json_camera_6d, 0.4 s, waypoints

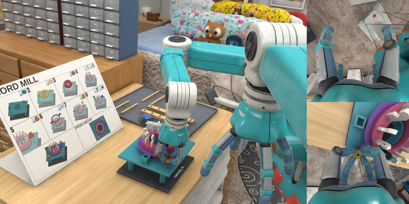R 44 157 922, -11 81 58, 82 -25 51, 19, tips 0 -16 122, 17 0 123, 0 16 123, -16 0 121. L 159 114 546, -5 90 44, -9 -45 89, 126, tips 0 73 123, 73 0 123, 0 -73 123, -73 0 123. Base. Camera 1380, 5 -90 -44
{"right": {"position": [0.044, 0.157, 0.922], "rotation": [-0.555, -0.532, 0.639, 0.824, -0.250, 0.508], "gripper": 0.019, "thumb": [0.000, -0.016, 0.122], "index": [0.017, 0.000, 0.123], "middle": [0.000, 0.016, 0.123], "ring": [-0.016, 0.000, 0.121]}, "left": {"position": [0.159, 0.114, 0.546], "rotation": [-0.995, -0.007, -0.103, -0.089, -0.445, 0.891], "gripper": 0.126, "thumb": [0.000, 0.073, 0.123], "index": [0.073, 0.000, 0.123], "middle": [0.000, -0.073, 0.123], "ring": [-0.073, 0.000, 0.123]}, "base": [0.000, 0.000, 0.000]}

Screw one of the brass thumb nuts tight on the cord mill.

{"right": {"position": [0.044, 0.156, 0.922], "rotation": [0.309, -0.533, 0.787, 0.944, 0.270, -0.188], "gripper": 0.004, "thumb": [0.000, -0.008, 0.118], "index": [0.000, 0.001, 0.113], "middle": [0.001, 0.001, 0.115], "ring": [-0.003, 0.001, 0.115]}, "left": {"position": [0.159, 0.114, 0.546], "rotation": [-0.995, -0.008, -0.103, -0.089, -0.445, 0.891], "gripper": 0.126, "thumb": [0.000, 0.073, 0.123], "index": [0.073, 0.000, 0.123], "middle": [0.000, -0.073, 0.123], "ring": [-0.073, 0.000, 0.123]}, "base": [0.000, 0.000, 0.000]}
